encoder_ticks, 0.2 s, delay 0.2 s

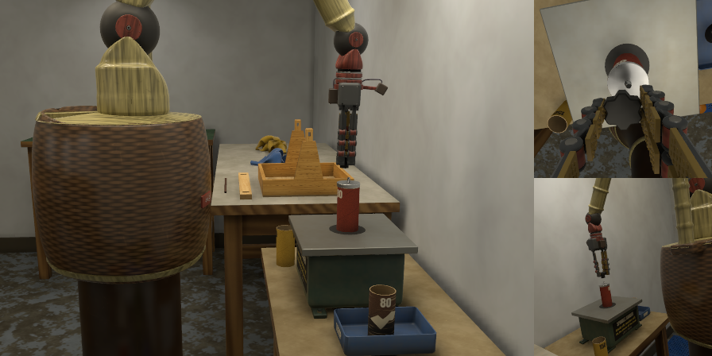R joints -23 15 38 96 2 32 -167, 499 206 360, -2 1 -100, 16 -99 -1, 37. Torso joints 425. Base. Camera 596 -1128 574, -21 96 -20, 98 22 0
1783,2220,2478,3142,2066,2407,146,37,425,0,0,2048

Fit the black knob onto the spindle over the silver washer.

1794,2245,2484,3123,2057,2389,142,29,425,0,0,2048
